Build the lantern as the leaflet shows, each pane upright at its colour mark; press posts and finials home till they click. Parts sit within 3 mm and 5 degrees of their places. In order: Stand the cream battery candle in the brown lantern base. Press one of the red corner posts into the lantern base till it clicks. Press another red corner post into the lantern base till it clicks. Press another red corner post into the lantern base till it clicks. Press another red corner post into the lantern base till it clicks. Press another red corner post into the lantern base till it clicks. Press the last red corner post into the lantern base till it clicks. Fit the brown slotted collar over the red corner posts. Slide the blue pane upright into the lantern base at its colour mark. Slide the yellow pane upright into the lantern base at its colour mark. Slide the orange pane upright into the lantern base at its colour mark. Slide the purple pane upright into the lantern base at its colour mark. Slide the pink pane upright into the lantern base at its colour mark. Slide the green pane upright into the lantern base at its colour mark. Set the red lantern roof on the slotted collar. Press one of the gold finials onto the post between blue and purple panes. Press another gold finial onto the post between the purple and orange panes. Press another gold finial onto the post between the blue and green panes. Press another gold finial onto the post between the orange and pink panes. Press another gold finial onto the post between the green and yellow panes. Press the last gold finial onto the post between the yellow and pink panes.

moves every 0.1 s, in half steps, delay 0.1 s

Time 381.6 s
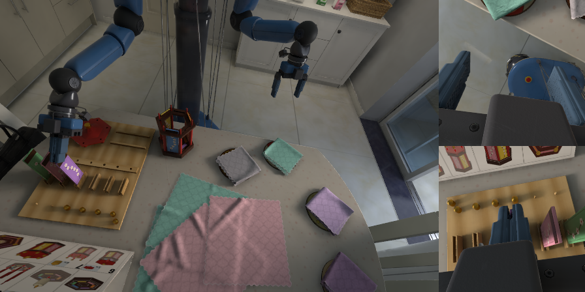C554 R403644329493565425400500510004e435597449 L590632417504597474401500484094e540598492

R530424516500506500500
R549432522500510500500
R567444531500512500500
R579454538500512500500
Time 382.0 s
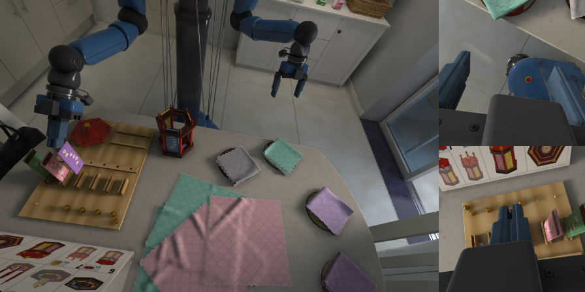C554 R411627334488566425401500516004e439598456 L590632417504597474401500484094e540598492

R586462540500514500500
R589466541500516500500
R587468542500516500500
R587470542500514500500
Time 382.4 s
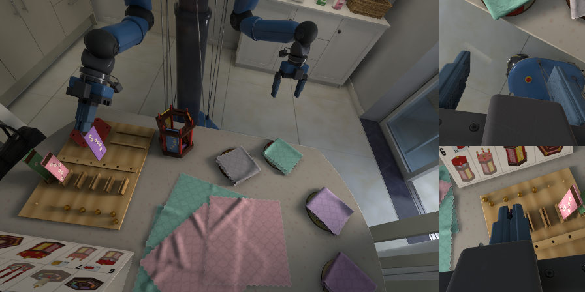C554 R430619343479566427404500527004e441599464 L590632417504597474401500484094e540598493

R589468541500514500500
R589468541499514498500
R589470541499516498500
R589470541500516500500
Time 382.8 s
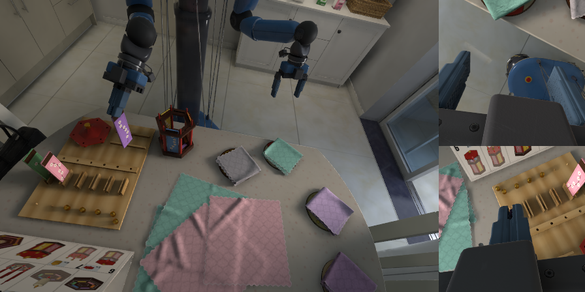C554 R447612352472565429407500537004e441599466 L590632417504597474401500484094e540598492

R588468539502514499500
R589468541502514499500
R590470541502516499500
R590470541503516501500
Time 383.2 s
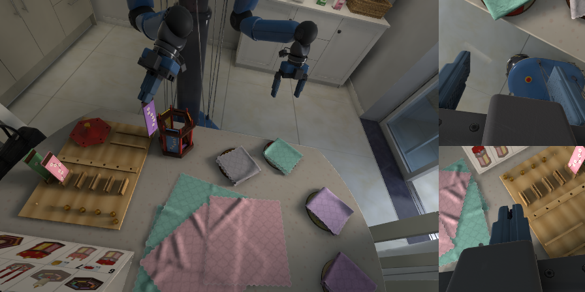C554 R466605361464565433412501548004e444599461 L590632417504597474401500484094e540598492

R586474540503514501500
R581482537500512500500
R562500529500510500500
R541516518502506499500
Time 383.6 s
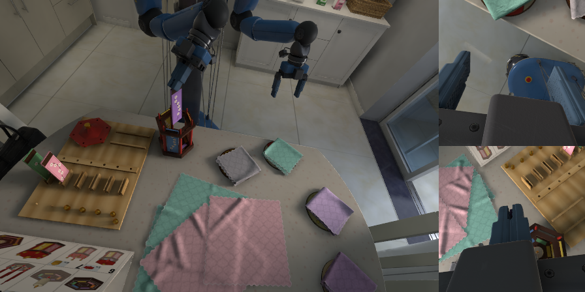C554 R486600372456565438419501558004e457596453 L590632417504597474401500484094e540598493

R521530508
R508536504
R501524502500500500500
hold
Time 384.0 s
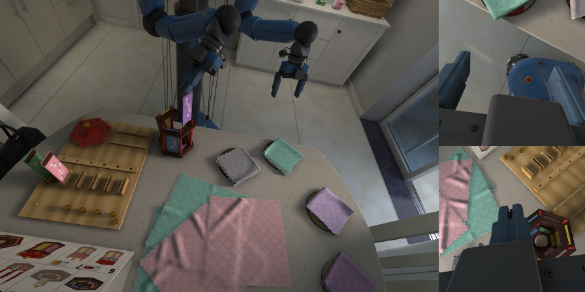C554 R490606374455565439420500560004e457597454 L590632417504597474401500484094e540598493

hold
hold
hold
R500518500
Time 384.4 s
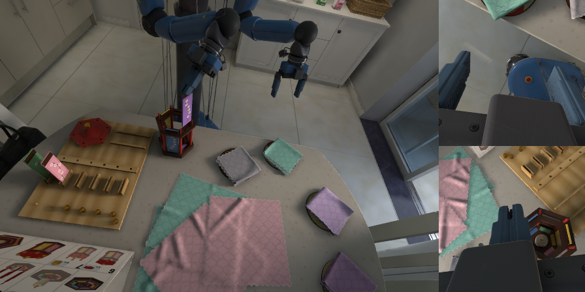C554 R490606374455565439420500560004e457597454 L590632417504597474401500484094e540598492

R498538501
R498538501
R500528500
R500522500
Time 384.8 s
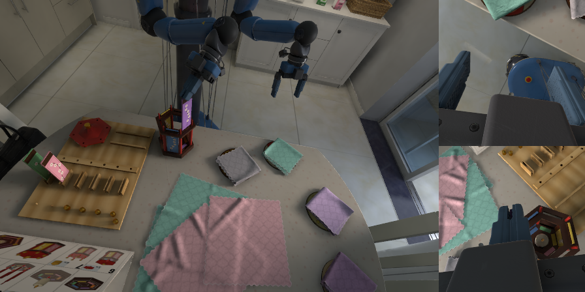C554 R490612373455565439420500560004e455597455 L590632417504597474401500484094e540598492

R500520500
R500512500
hold
hold
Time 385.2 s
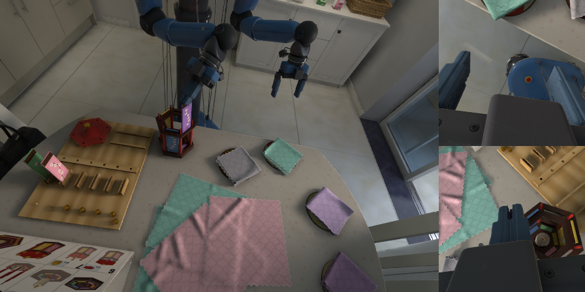C554 R490616373455565439420500560004e454597455 L590632417504597474401500484094e540598492

hold
R500518500
R500540500
R500558500
R501570502
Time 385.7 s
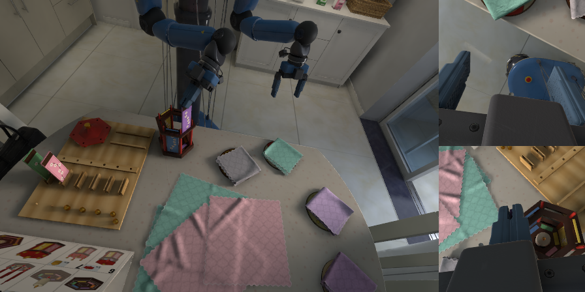C554 R490623373454565439420500560004e453597456 L590632417504597474401500484094e540598492

R501574502
R502574499502500499500
R502568499
R500556500
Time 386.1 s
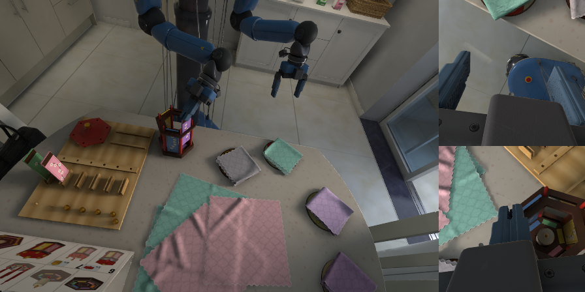C554 R490637373454565440420500560004e453597456 L590632417504597474401500484094e540598492

R501538502500500500500
R501524502
R500518500
R500516500
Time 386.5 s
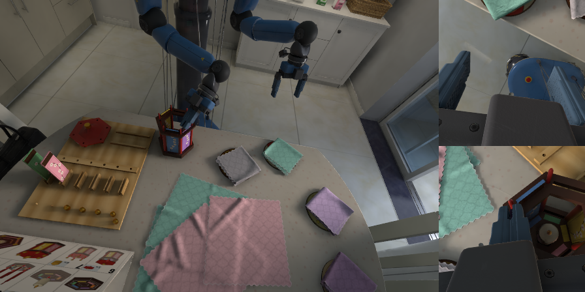C554 R490647373454565440420499560004e454597456 L590632417504597474401500484094e540598492

hold
hold
R500502500
hold
R500500500
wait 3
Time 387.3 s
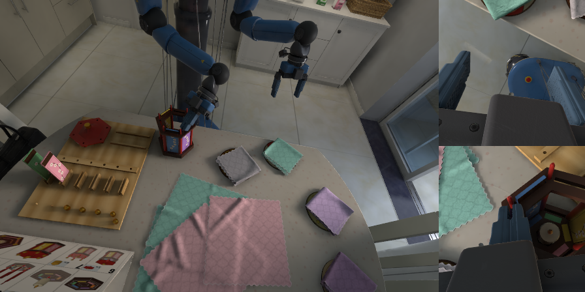C554 R491649373454565440420500560004e454597456 L590632417504597474401500484094e540598493

R500500500500500500512
hold
hold
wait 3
R500498500
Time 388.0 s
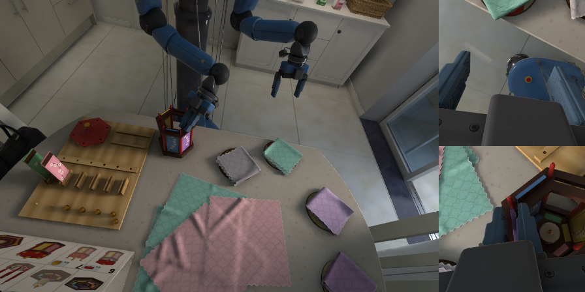C554 R490649373454565440420500560016e454597456 L590632417504597474401500484094e540598492

R504488507
R508476512
R505470509
R496466501500498500506
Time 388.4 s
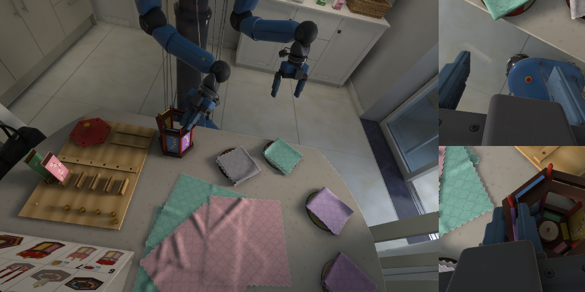C554 R491646375454565440420500560016e454597456 L590632417504597474401500484094e540598492

R472470490502496499500
R445478480504492499500
R424488472504488499500
R410494468502486499500
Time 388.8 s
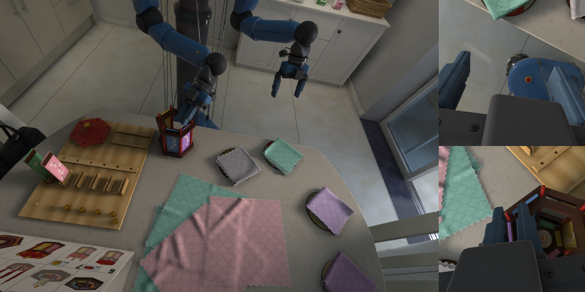C554 R484640372458567439417499556021e446598461 L590632417504597474401500484094e540598492

R403496466502486499500
R403496466504486499500
R405498465504484499500
R405498465504484499500
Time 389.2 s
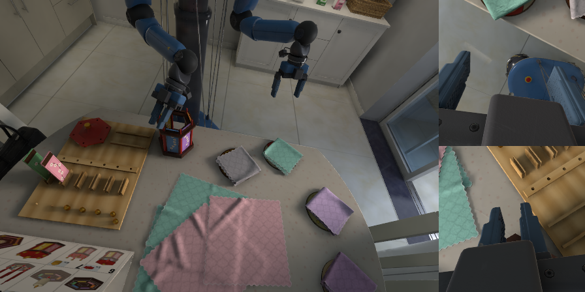C554 R462639364465569437412499547022e439599469 L589632417504597474401500484094e540598492

R405498465504486499500
R405498465502486499500
R403498466501486497500
R403498466503486497500
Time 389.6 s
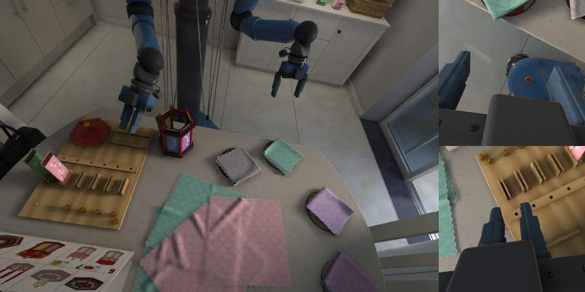C554 R444639357473571435407498537022e439598472 L590632417504597474401500484094e540598492

R404496463504484499500
R404496463504484499500
R405498465504486499500
R403498466504486499500
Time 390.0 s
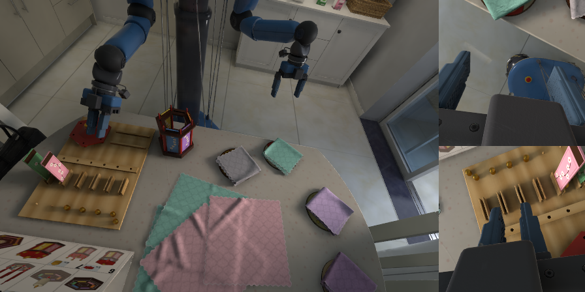C554 R420638348483574435403500525022e441599464 L590632417504597474401500484094e540598493

R403498466504486499500
R406500467504486501500
R419508471504488501500
R436518478504490499500
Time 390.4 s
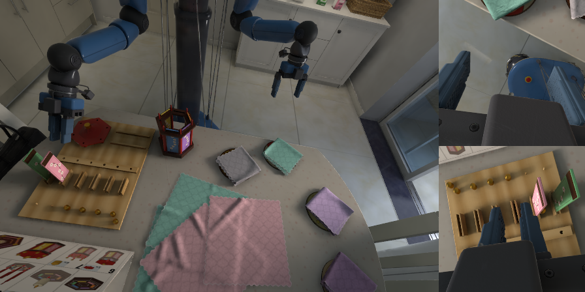C554 R401638341490576435401500515022e436598453 L590632417504597474401500484094e540598492

R460528487502494499500
R479532494
R493524498
hold
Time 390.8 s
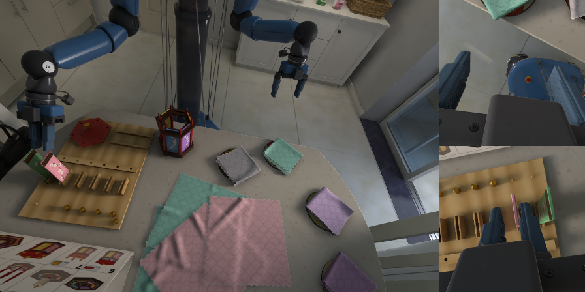C554 R391645337494577436401500510022e431596446 L589632417504597474401500484094e540598492

R503500501500498500500
hold
hold
R497512490
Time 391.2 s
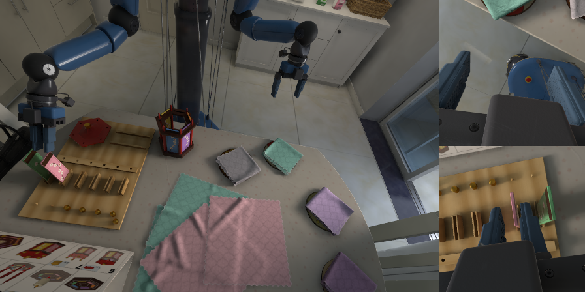C554 R391645337494576436400500509022e431596446 L590632417504597474401500484094e540598493

R498524480
R497526476
R497524478
R498512488
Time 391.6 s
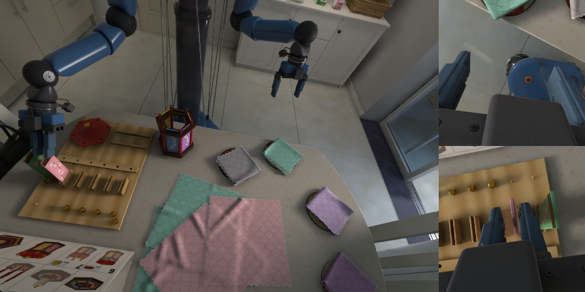C554 R390650333494577436400500509022e429595441 L590632417504597474401500484094e540598492

R499502498
hold
R501498502500500500478
R500500500
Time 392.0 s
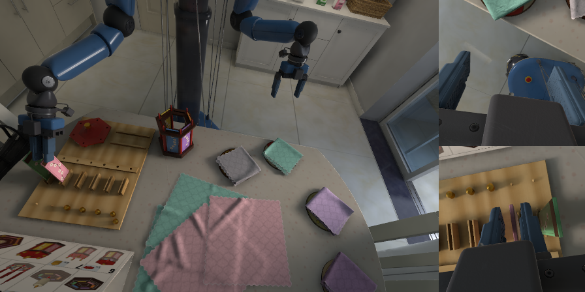C554 R390651332494577436400500509022e429594441 L590632417504597474401500484094e540598492

hold
hold
hold
hold
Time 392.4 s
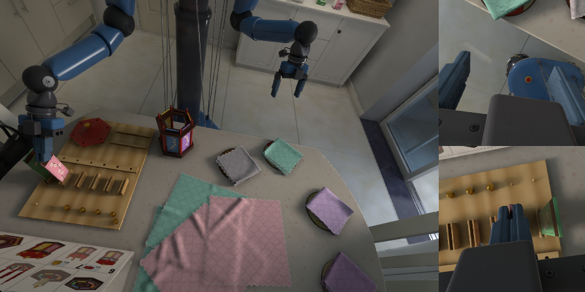C554 R390651332494577436400500509004e429594441 L590632417504597474401500484094e540598493

hold
hold
R500476500
R500452500
R503440503500498500500
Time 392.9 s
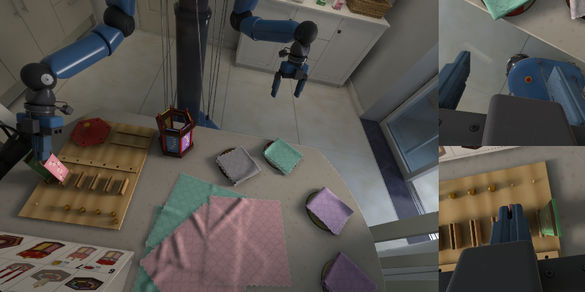C554 R390647332494577436400501509004e429595441 L590632417504597474401500484094e540598493

R511438507500494500500
R531442518500486500500
R551448530500478500500
R565456540500470500500
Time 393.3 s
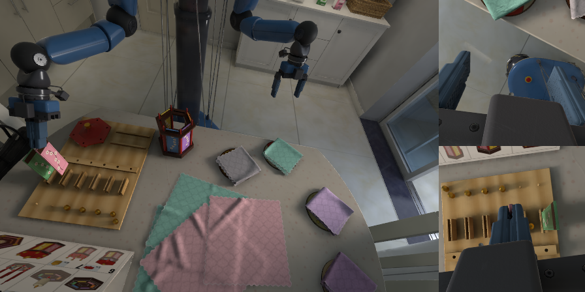C554 R397633336501577436400500499004e431596445 L590632417504597474401500484094e540598492

R576464547500466500500
R581470550500464500500
R581470550500464500500
R580470548499464498500
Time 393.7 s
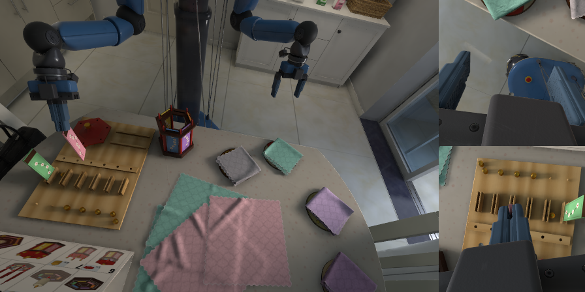C554 R414625347517577438404500474004e436598454 L590632417504597474401500484094e540598492

R580470548499462498500
R581470550500462500500
R581470552500464500500
R580470552499464498500
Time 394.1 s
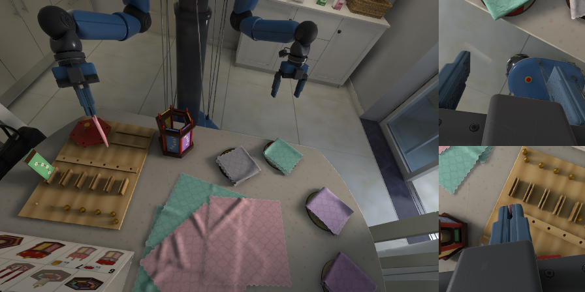C554 R429620357531577444413500451004e439599460 L590632417504597474401500484094e540598492

R580470552499462498500
R580470552502462499500
R581470552502464499500
R580470552499464498500
